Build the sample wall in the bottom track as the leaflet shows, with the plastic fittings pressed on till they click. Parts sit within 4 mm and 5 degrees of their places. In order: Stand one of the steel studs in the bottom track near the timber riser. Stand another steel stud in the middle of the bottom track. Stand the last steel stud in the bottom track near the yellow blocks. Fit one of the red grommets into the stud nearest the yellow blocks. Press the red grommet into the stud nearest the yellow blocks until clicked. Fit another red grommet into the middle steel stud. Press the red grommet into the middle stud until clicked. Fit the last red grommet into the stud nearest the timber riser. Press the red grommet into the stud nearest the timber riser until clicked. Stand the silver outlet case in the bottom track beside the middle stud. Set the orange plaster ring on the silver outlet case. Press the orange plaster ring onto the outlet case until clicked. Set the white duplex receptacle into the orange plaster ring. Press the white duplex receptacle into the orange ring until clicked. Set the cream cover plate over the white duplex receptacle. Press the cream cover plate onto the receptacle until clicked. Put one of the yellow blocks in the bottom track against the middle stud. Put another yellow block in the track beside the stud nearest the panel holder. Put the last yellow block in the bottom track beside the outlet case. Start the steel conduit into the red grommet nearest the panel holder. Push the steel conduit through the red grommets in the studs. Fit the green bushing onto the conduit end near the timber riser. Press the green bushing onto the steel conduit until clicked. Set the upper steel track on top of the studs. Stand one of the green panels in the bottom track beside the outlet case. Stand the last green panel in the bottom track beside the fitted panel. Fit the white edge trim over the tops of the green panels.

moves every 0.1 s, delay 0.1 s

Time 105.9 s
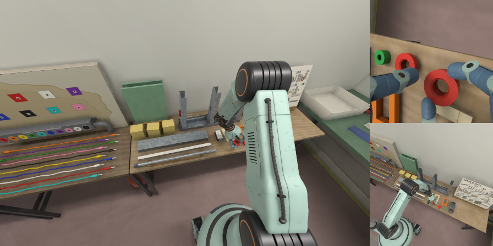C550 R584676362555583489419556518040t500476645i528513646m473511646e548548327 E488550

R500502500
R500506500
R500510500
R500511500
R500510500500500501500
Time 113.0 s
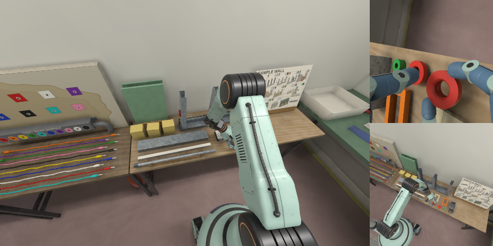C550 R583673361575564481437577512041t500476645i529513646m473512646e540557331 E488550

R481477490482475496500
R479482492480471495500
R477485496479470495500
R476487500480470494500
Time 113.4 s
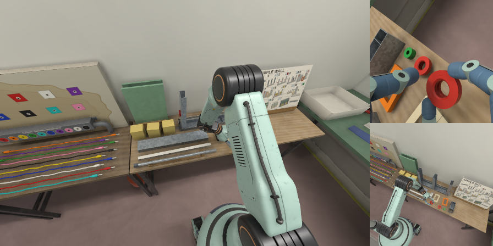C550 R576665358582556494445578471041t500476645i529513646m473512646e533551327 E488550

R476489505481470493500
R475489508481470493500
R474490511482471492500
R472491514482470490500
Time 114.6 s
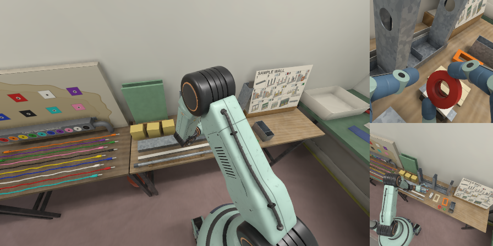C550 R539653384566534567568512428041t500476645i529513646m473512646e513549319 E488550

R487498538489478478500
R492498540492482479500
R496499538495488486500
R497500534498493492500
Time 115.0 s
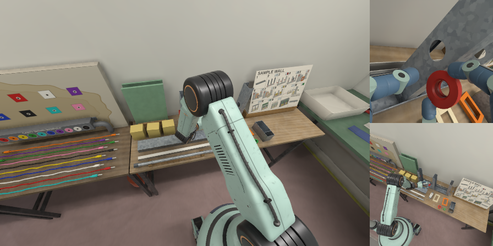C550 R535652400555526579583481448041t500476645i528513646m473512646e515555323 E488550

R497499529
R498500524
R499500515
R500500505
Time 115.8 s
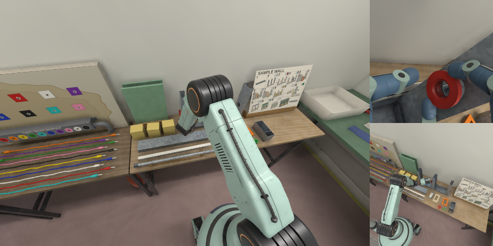C550 R534652411554525581584479450041t500476645i528513646m473512646e516558326 E488550

R506501502500505497500
R506501501500504498500
R506500501
R504500501
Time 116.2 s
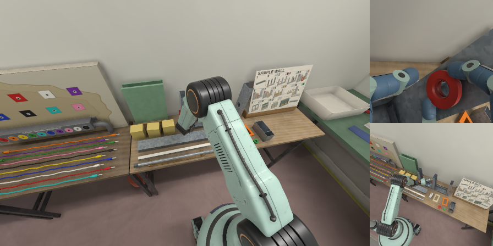C550 R536652411559523578581476446041t500476645i528513646m473512646e516560326 E488550

R503500501
R502500500
R502500500
hold
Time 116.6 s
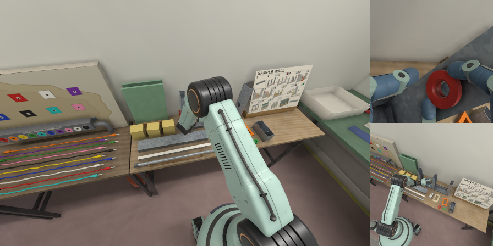C550 R537652411559523578581476446041t500476645i528513646m473512646e517560327 E488550

R501500500
hold
R501500500
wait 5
R501500501
hold
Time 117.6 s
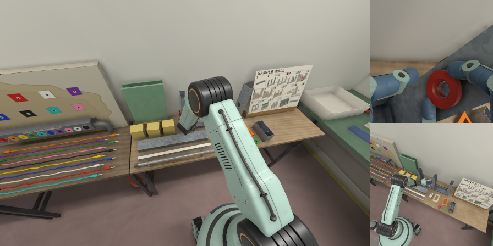C550 R538652411559523578581476446041t500476645i529513646m473512646e517560327 E488550

R500499501
hold
R500499499
hold
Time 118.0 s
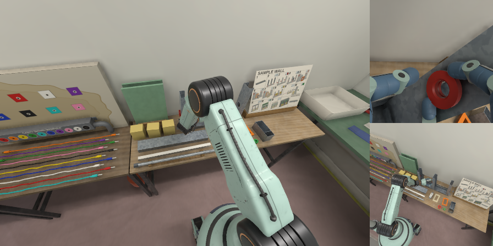C550 R538652412559523578581476446041t500476645i528513646m473512646e517560327 E488550

R500500499
hold
R500501500
hold
R500500501
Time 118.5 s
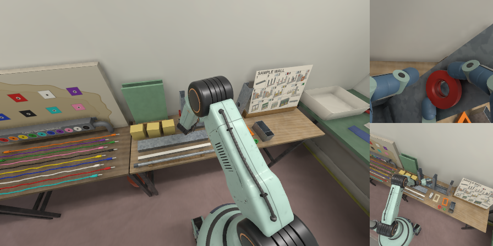C550 R538652411559523578581476446041t500476645i528513646m473512646e517560327 E488550

hold
hold
hold
R499500500t500499500i492499498m507500498
R497500501t500497501i495501499m504501499
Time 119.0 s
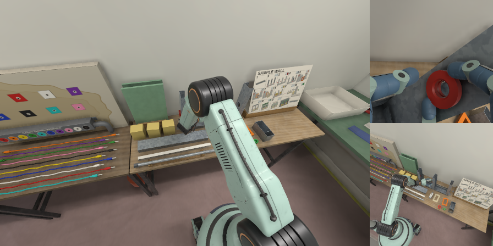C550 R538652412559523578581476446041t500475645i528513646m473512646e517560327 E488550

Rt500494501i498502500m501503500
Rt500494502i499502501m500504501
Ri499502500
Rm501503500
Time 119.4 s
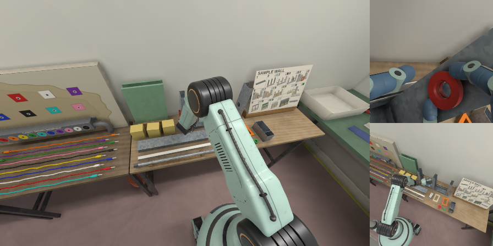C550 R537652412559523578581476446047t500470646i529515647m471515647e517560327 E488550

Ri498501500m502502500
hold
Ri497501500
R501500500i497500500m503501500
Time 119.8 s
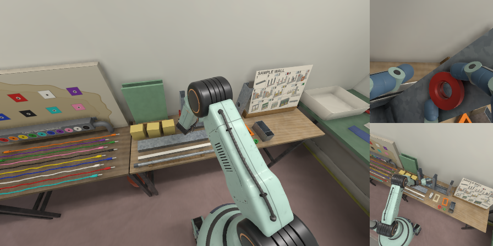C550 R537652412559523578581476446049t500469647i529517647m471516647e517560327 E488550

R502500500m503501499
Ri497499499
Ri496499499m503500499
hold
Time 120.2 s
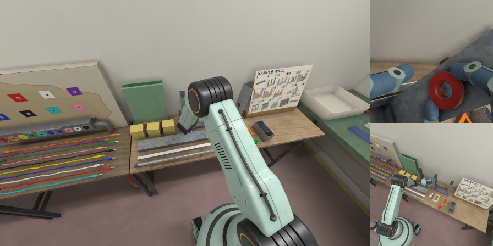C550 R538652412559523578581476446048t500469647i529517647m472516647e517560327 E488550

Ri496499499
R501500500
Rm504500500
Rt500497500i498500499m502502500
R499500500
Rm501502500
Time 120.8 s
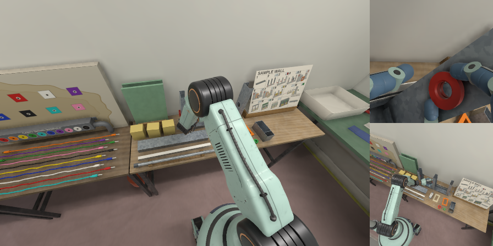C550 R538652412559523578581476446048t500468647i528516647m472516647e517560327 E488550

R499501500i498500499m501502499
hold
Rm500502499
hold
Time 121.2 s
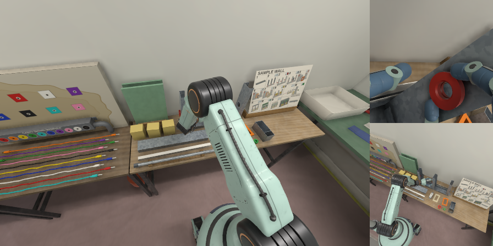C550 R537652412559523578581476446051t500466647i529517646m472517646e517560327 E488550

hold
Ri499501499m500501500
hold
Rt500497500i502502500m497502501
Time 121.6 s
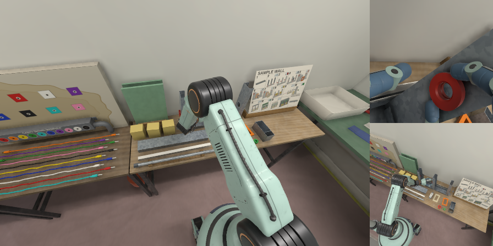C550 R537652412559523578581476446052t500466647i529517646m471518646e517560327 E488550

Ri502502500
R500500501m496503501
Ri502501501
Rt500497500i504501501m495503501
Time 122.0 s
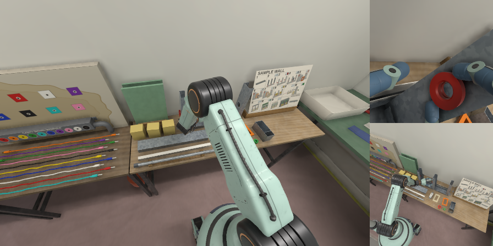C550 R537652412559523578581476446057t500463647i531519646m469519647e517560327 E488550

R499500500m495503500
Rm495503500
R499500501m496502500
hold
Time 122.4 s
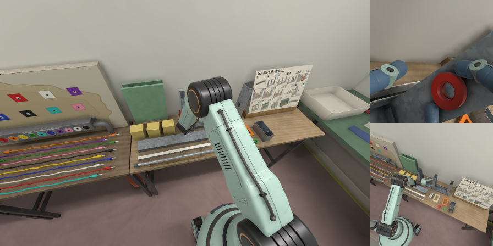C550 R537652412559523578581476446063t500460647i534519647m465520647e517560327 E488550

hold
Rm499501500
hold
Rm501500500
R499500499
hold
R499500500m501500500
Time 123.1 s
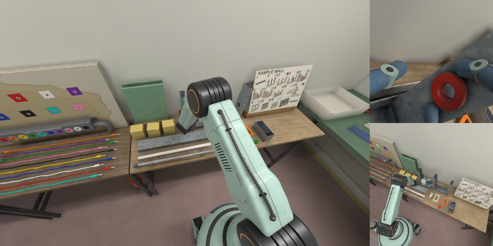C550 R536652412559523578581476446064t500460647i534519647m465521647e517561327 E488550

R499500500m501499500
hold
R499500500m501499500
R499500500
R499500500
R499500500
R499500500
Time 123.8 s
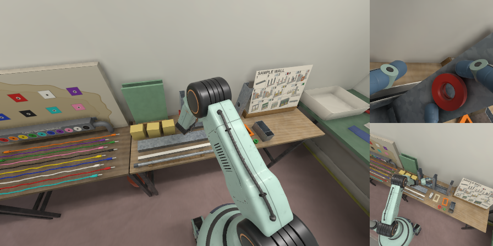C550 R536652412559523578581476446063t500460647i534519647m465520647e516561327 E488550

hold
hold
hold
hold
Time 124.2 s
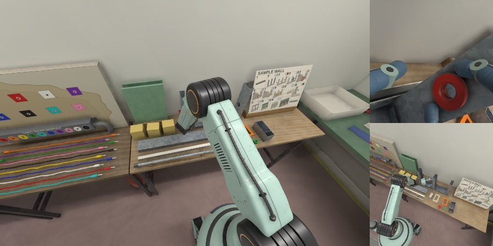C550 R536652412559523578581476446063t500460647i534519647m465520647e516561327 E488550

R498499485t500498500i502501500m499501500
R497498472501499501500
R500496468504497508500
R505497472509495516500m499500500
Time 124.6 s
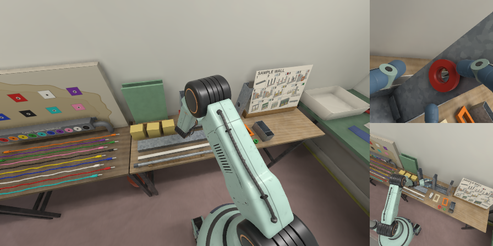C550 R535652403556524580583482448066t500459647i536520647m465521647e515556324 E488550

R512498482514492527500
R518500492518490535500
R519502496520489538500
R519502497520488539500
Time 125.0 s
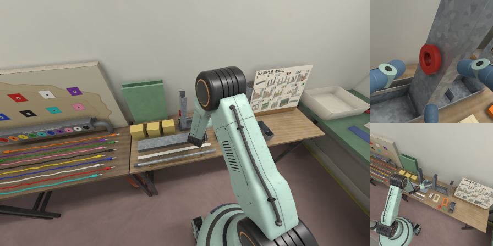C550 R540651398536523590587527459067t500458647i536520647m464520647e522551324 E488550

R518502497520487539500
R518502498521487539500
R513502505517490532500
R507501514512493522500
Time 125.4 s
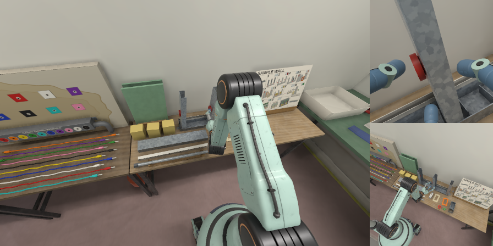C550 R547652397509507599562578489067t500458647i536520647m464520647e538559332 E488550

R500501523507496511500
R495501528
R490500522
R487499513500500500500
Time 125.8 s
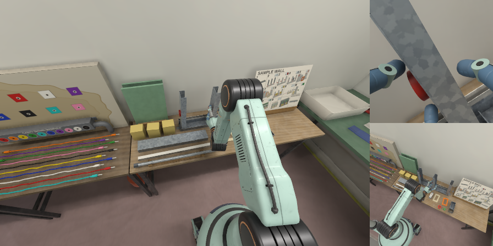C550 R546652408504499600550587499067t500458647i536520647m464520647e543566336 E488550

R491500506
R497500502
hold
hold
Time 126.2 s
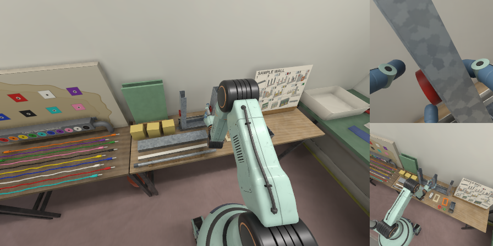C550 R543651409504499600550587499067t500458647i536520647m464520647e541566335 E488550

Rt500506500i495497500m505497500
Rt500512500i489494500m510494500
Rt500512500m511494500
Rt500513500i489494500m511494500
Rt500513500i501501500m511494500
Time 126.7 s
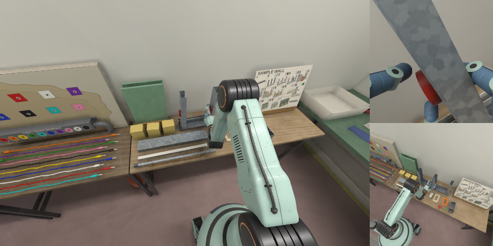C550 R543651409504499600550587499045t500470647i527515647m473515647e541566335 E488550

Rt500502499i498499499m503498499
Rt500516492i478487489m520488489
Rt500527483i459475472m534481475
Rt500533479i457474466m538480469
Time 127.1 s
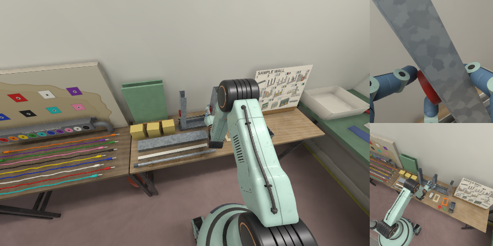C550 R543651410504499600550587499037t500475646i526515646m478511646e541566335 E488550

Rt500534478i458476467m540479465
Rt500533478i458477467m540480463
Rt500531479i459478469
Rt500531479
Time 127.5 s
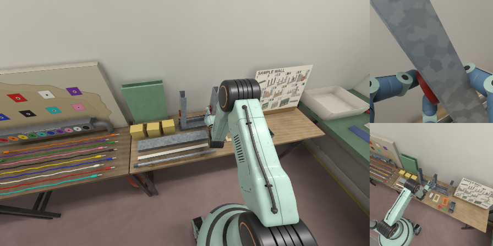C550 R543652410501499600550586500026t500480643i521511641m481508644e542566335 E488550

hold
Rt500524486i468482480m533483475
Rt500509496i487493495m513493493
Rt500499500i500500501m499501500
Rt500497500i501500500m497502500
